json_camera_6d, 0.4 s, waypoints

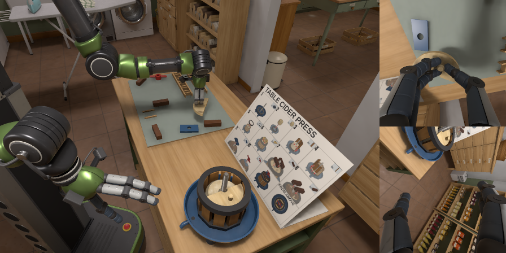R -121 172 523, 76 54 37, 64 -52 -57, 126, tips 0 -75 146, 12 74 147, -12 74 147. L 40 -117 1108, -1 75 67, -1 -67 75, 3, tips 0 10 145, 12 -11 146, -12 -8 146. Base. Camera 773, 1 -74 -67
{"right": {"position": [-0.121, 0.172, 0.523], "rotation": [0.113, -0.664, 0.739, 0.640, -0.520, -0.565], "gripper": 0.126, "thumb": [0.000, -0.075, 0.146], "index": [0.012, 0.074, 0.147], "middle": [-0.012, 0.074, 0.147]}, "left": {"position": [0.040, -0.117, 1.108], "rotation": [-1.000, 0.004, -0.012, -0.012, -0.667, 0.745], "gripper": 0.003, "thumb": [0.000, 0.010, 0.145], "index": [0.012, -0.011, 0.146], "middle": [-0.012, -0.008, 0.146]}, "base": [0.000, 0.000, 0.000]}

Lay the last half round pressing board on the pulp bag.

{"right": {"position": [-0.121, 0.172, 0.524], "rotation": [0.113, -0.665, 0.738, 0.641, -0.519, -0.565], "gripper": 0.126, "thumb": [0.000, -0.075, 0.146], "index": [0.012, 0.074, 0.147], "middle": [-0.012, 0.074, 0.147]}, "left": {"position": [0.058, -0.040, 0.957], "rotation": [-0.951, -0.209, 0.229, 0.310, -0.623, 0.719], "gripper": 0.000, "thumb": [0.000, 0.005, 0.143], "index": [0.012, -0.007, 0.145], "middle": [-0.012, -0.005, 0.145]}, "base": [0.000, 0.000, 0.000]}
